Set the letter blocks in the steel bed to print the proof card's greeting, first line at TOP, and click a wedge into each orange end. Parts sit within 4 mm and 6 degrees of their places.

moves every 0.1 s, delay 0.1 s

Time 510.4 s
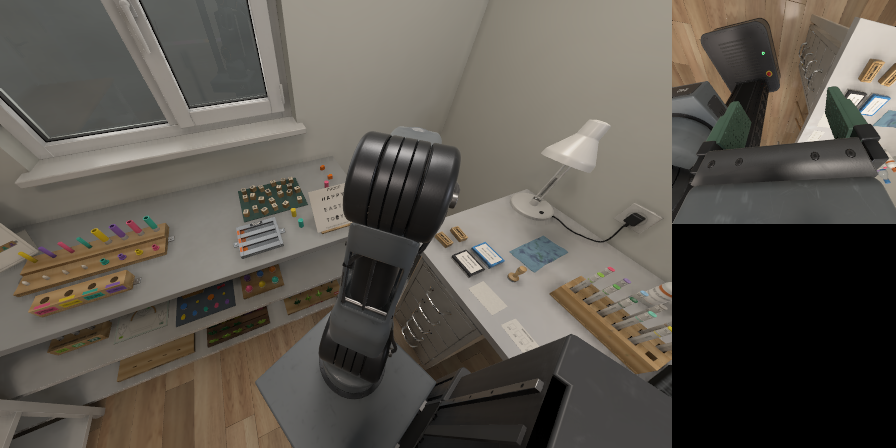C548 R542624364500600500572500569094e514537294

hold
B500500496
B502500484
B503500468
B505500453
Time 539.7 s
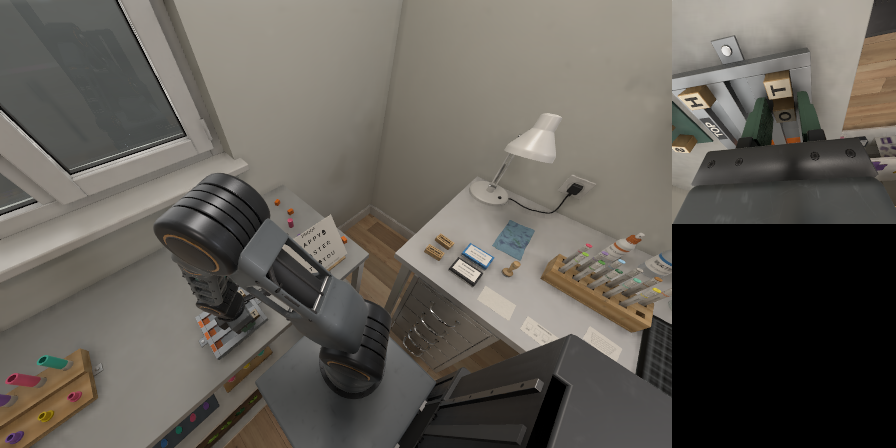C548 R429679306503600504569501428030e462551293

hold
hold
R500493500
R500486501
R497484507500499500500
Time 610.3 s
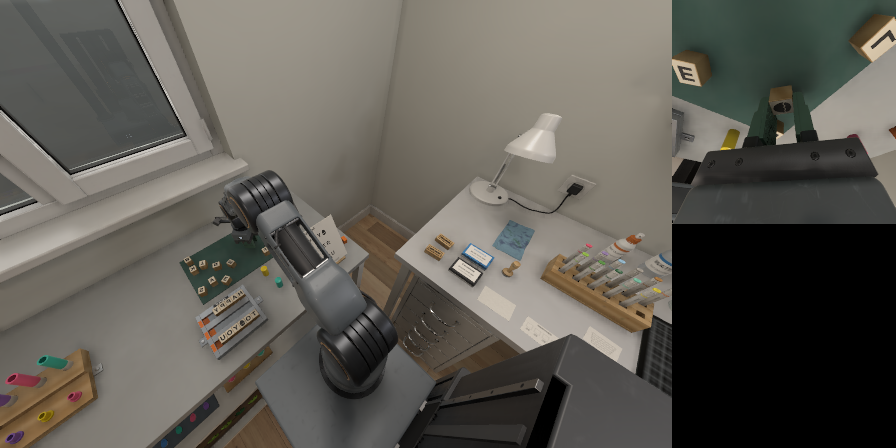C548 R416676378500600500500500600023e462575329

R499481494499506500500
R497486487499512499500
R494491478499521499500
R491495469499530499500
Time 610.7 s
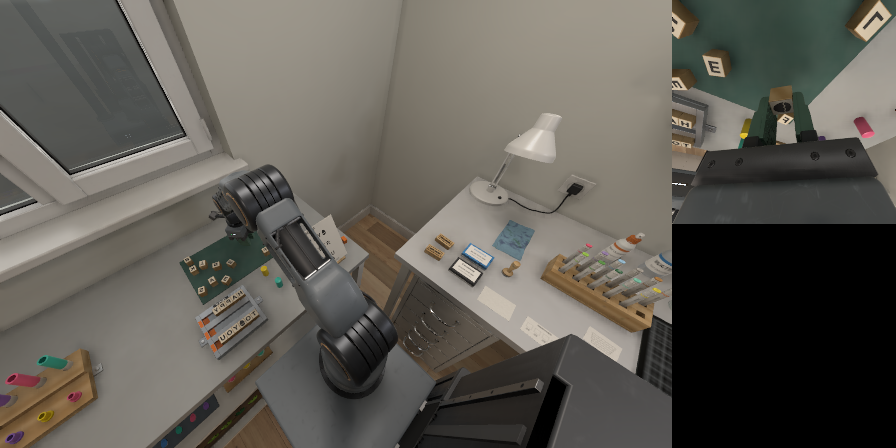C548 R415669374501600499514501599023e463569325

R490497461499537498500
R489499456499542497500
R488500455499544497500
R488500455500545497500
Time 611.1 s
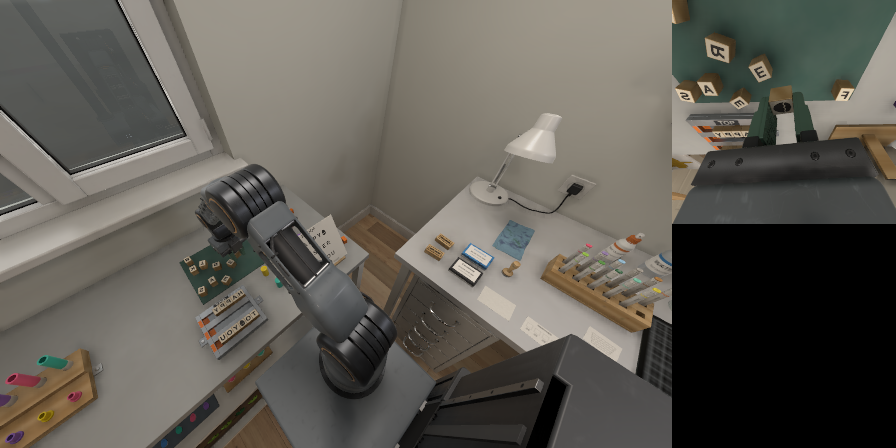C548 R411668356503600498567500574023e461564318

R489499455500545497500
R489499455500544497500
R488501455500544497500
R488502455500545496500
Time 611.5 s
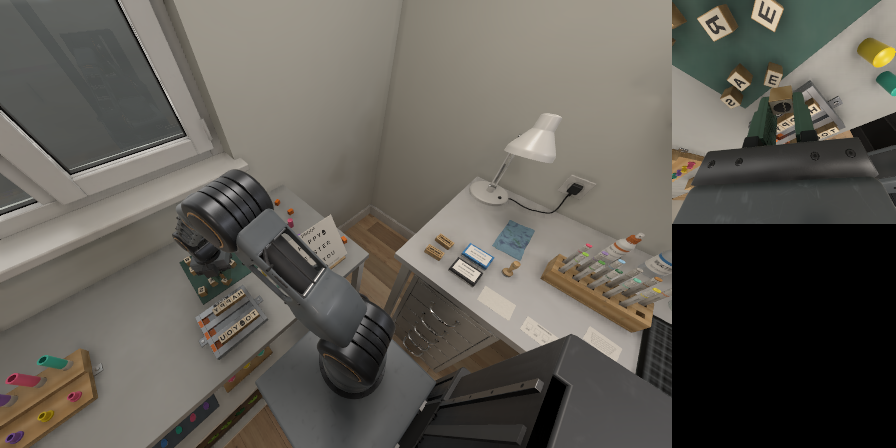C548 R406667336505600495599496515023e458560308

R489504455501545496500
R489505457501543496500
R490506462501538496500
R492507469501531496500
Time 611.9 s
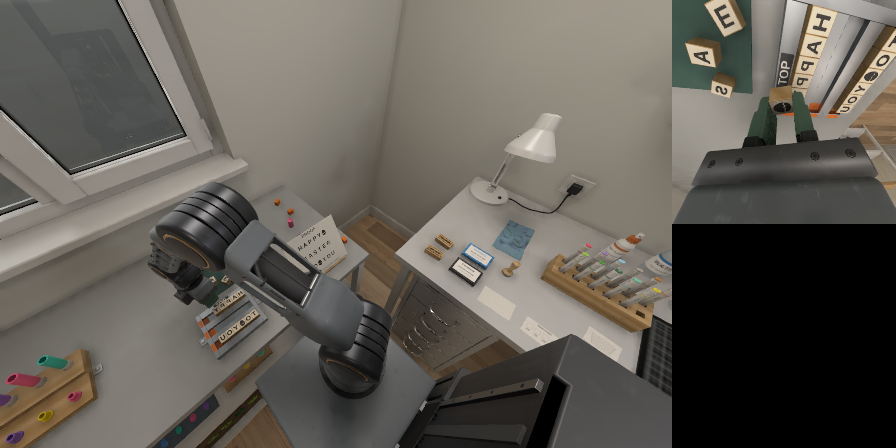C548 R401669316508599493587490451023e454560300

R495506479500521498500
R497504488500513499500
R498501495
R499500499
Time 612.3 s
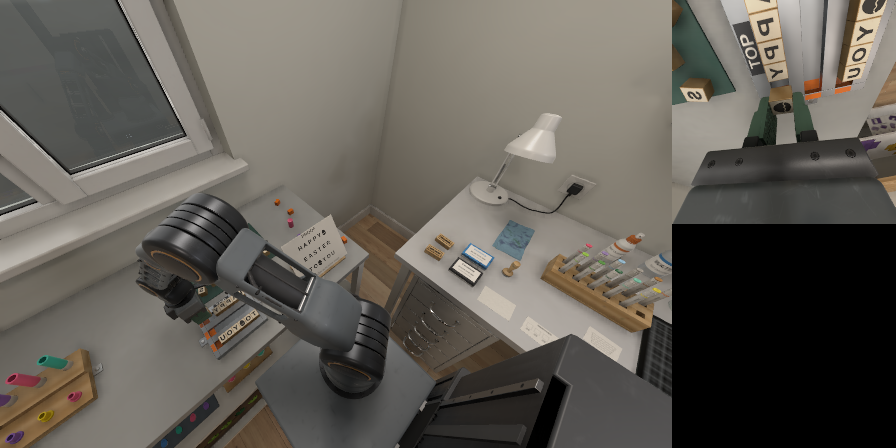C548 R399672308509599492569488428023e452561295

R500500500500500500500
hold
R501501500
R502505501
R502509502499501501500
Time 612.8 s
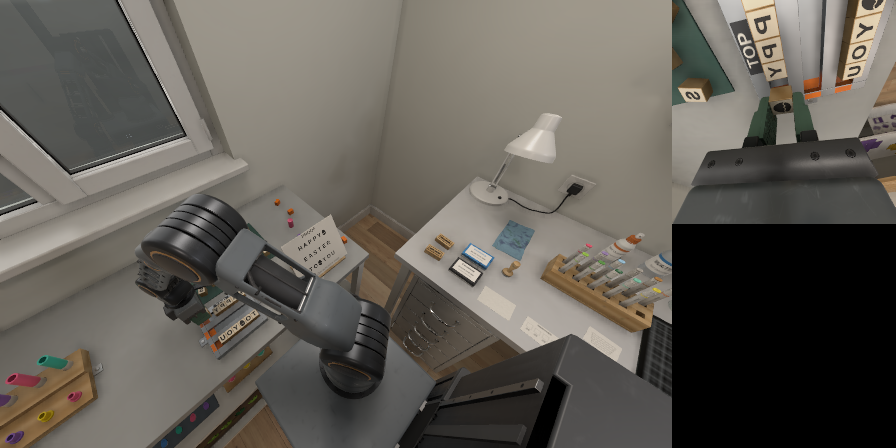C548 R399672308509599492569488428023e451561295

R502510502
R501508502
R500505501
R499504501
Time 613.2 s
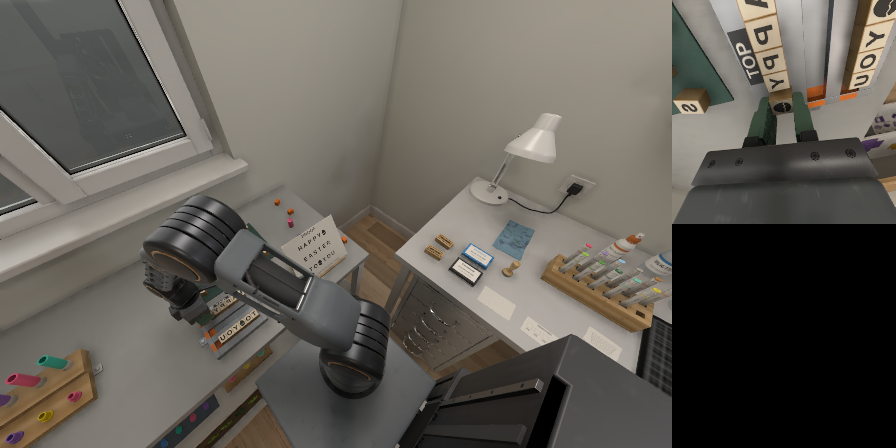C548 R399676308508599491568488428023e450563296

R499503501
R499502501502500501500
R500503501504500503500
R501504500505500505500
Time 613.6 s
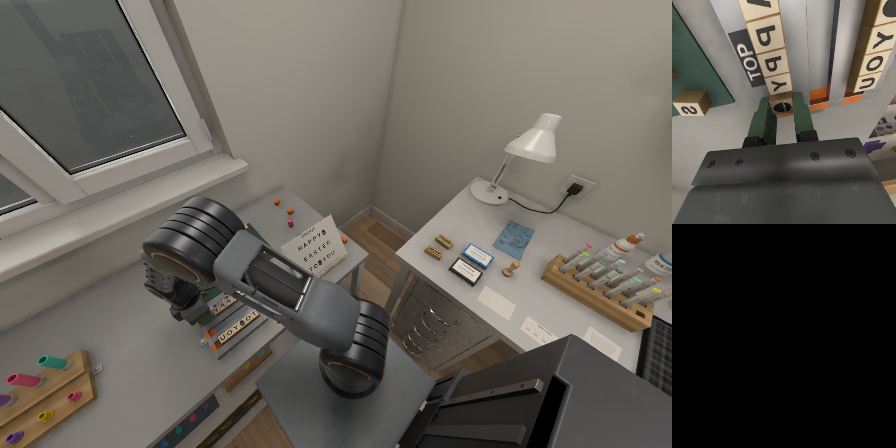C548 R399677309507600493568490428023e449564296

R501505500505500505500
R501504500504500504500
hold
R501501499501500501500
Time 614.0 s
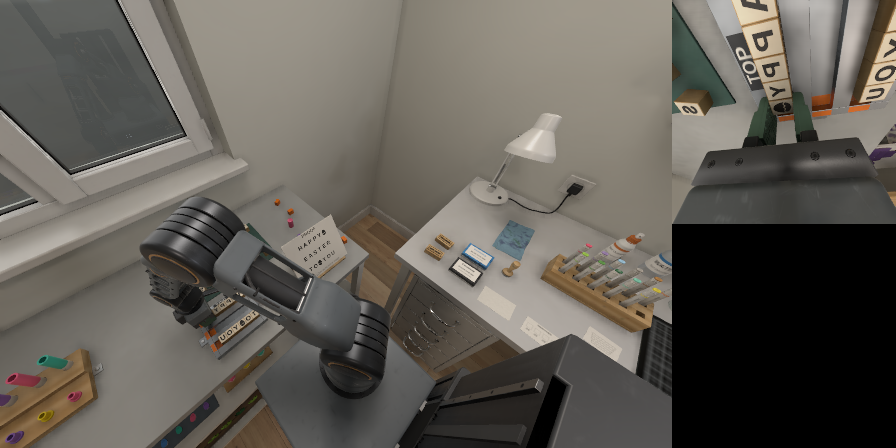C548 R400679309500600499569500427023e450562295

hold
R500500500
R500500500500500500510
R500500500500500500507
hold
